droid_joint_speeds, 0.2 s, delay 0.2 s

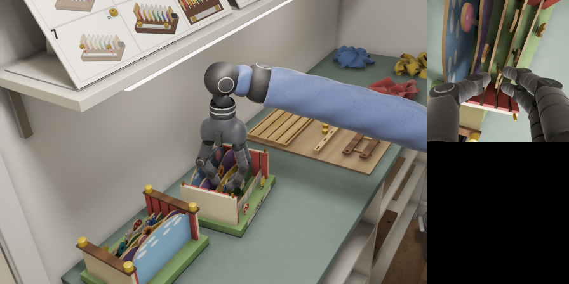R joints 36 16 41 64 -47 -104 -150, 819 -692 927, 4 2 -100, -90 44 -2, 19, tips 0 -24 178, 15 17 178, -15 17 178. Torso joints 944. Base. Camera 970 212 1595, -12 -84 -52, -98 19 -7

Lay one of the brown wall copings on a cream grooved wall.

[0.06, 0.04, -0.02, -0.12, 0.03, -0.02, 0.00, 0.91, 0.000, 0.000, 0.000, 0.000, 0.000, 0.000, 0.000, 0.000, 0.000, 0.000, 0.000, 0.000, 0.00]
